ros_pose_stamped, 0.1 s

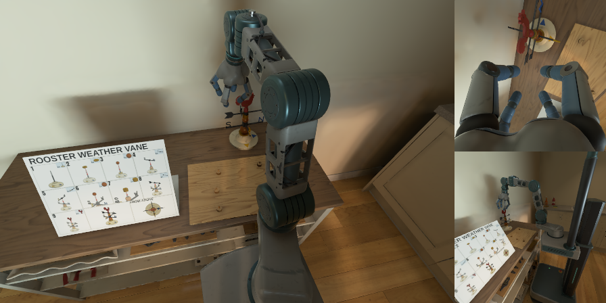R 650 -14 308, 27 2 -96, -81 54 -22, 60, tips 0 -40 157, 39 0 157, 0 39 157, -40 0 157. Base. Head -13 48. Camera 17 145 722, 65 -15 -75, -23 -97 0
pose: {position: {x: 0.6501, y: -0.0139, z: 0.3080}, orientation: {x: -0.475, y: 0.869, z: -0.057, w: 0.126}}
gripper: {position: 0.0599}
thumb: {thumb_x: 0.0000, thumb_y: -0.0397, thumb_z: 0.1571}
index: {index_x: 0.0392, index_y: 0.0000, index_z: 0.1573}
middle: {middle_x: 0.0000, middle_y: 0.0393, middle_z: 0.1574}
ring: {ring_x: -0.0398, ring_y: 0.0000, ring_z: 0.1572}
base: {forward: 0.0000, left: 0.0000, turn_left: 0.000}
head: {pan: -0.230, tilt: 0.843}

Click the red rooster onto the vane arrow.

pose: {position: {x: 0.6213, y: 0.0316, z: 0.3192}, orientation: {x: -0.520, y: 0.836, z: -0.064, w: 0.164}}
gripper: {position: 0.0595}
index: {index_x: 0.0393, index_y: 0.0000, index_z: 0.1573}
middle: {middle_x: 0.0000, middle_y: 0.0394, middle_z: 0.1574}
ring: {ring_x: -0.0399, ring_y: 0.0000, ring_z: 0.1572}
head: {pan: -0.232, tilt: 0.843}
